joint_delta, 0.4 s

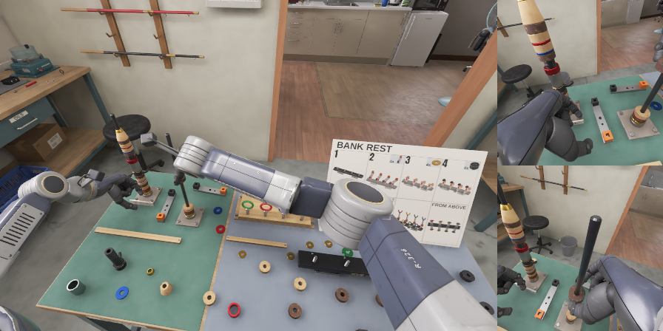R joints -19 79 -77 55 41 -61 89, 552 271 198, 0 47 -88, 100 0 0, 17, tips 15 24 124, 15 67 125, 7 45 66, -10 42 59, -22 41 53. L joints 83 61 -80 76 87 -55 0, 523 422 104, 8 -46 -88, -99 -17 0, 26, tips 15 -18 124, 15 -75 125, 7 -43 74, -10 -40 66, -22 -39 59. Torso joints 594. Base. Head 8 42. Camera 116 14 660, 74 10 -67, 13 -99 0

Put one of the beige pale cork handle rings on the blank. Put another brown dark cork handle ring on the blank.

R484419459444439598541485t500505499i501496499m500500500r500500500l501500499 L500499500499500500499501t500500500i500500500m500500499r500500500l500500500 B500500500
